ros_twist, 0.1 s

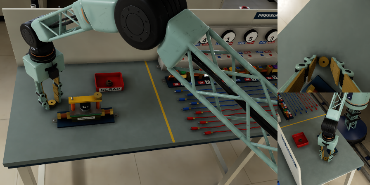R 790 672 29, 0 0 -100, 60 -80 0, 46. Camera 5 567 876, 66 -23 -71, -21 -97 12

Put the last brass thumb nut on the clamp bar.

twist: {linear: {x: 0.000, y: 0.000, z: 0.000}, angular: {x: -0.01, y: 0.01, z: 0.04}}
gripper: {position: 0.006}
